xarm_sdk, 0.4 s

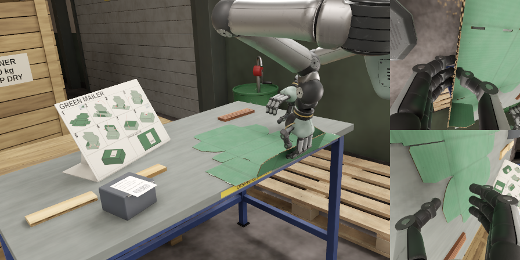R 670 -211 65, 13 76 -64, 11 63 77, 49, tips 0 -34 145, 23 33 147, 0 32 147, -23 32 147. L 399 48 57, 33 -9 -94, 94 -1 33, 0, tips 0 8 144, 23 -6 147, 0 -7 146, -23 -7 147. Base. Camera -277 969 541, 75 -58 -33, -63 -77 -8
right.set_servo_cartesian([670.4, -210.7, 64.7, 129.8, -0.3, 170.0])
right.set_gripper_position(331)
right.move_thumb(0.0, -34.4, 145.0)
right.move_index(23.0, 32.8, 146.8)
right.move_middle(0.0, 32.3, 146.8)
right.move_ring(-23.0, 32.4, 146.9)
left.set_servo_cartesian([399.4, 47.6, 56.9, 160.4, 4.7, 87.7])
left.set_gripper_position(0)
left.move_thumb(0.0, 7.6, 144.2)
left.move_index(23.0, -6.1, 146.5)
left.move_middle(0.0, -6.8, 146.4)
left.move_ring(-23.0, -7.4, 146.7)
base.move(0.0, 0.0, 0.0)

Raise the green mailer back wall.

right.set_servo_cartesian([671.8, -209.8, 63.2, 129.8, -0.3, 170.0])
right.set_gripper_position(334)
right.move_thumb(0.0, -34.1, 144.8)
right.move_index(23.0, 32.4, 146.9)
right.move_middle(0.0, 32.1, 146.8)
right.move_ring(-23.0, 32.7, 146.9)
left.set_servo_cartesian([400.0, 47.5, 65.1, 161.1, 5.0, 88.3])
left.move_thumb(0.0, -18.3, 126.8)
left.move_index(23.0, 9.8, 138.4)
left.move_middle(0.0, 9.1, 139.2)
left.move_ring(-23.0, 9.5, 138.7)
base.move(0.1, 0.0, 0.0)
